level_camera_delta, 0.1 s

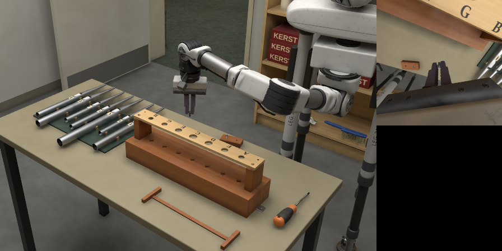R 17 776 1410, 1 100 1, -100 1 9, 8. Base. Camera 933, 1 51 86, 100 -1 0

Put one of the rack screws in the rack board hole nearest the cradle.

R440476491499454500492 B500500500
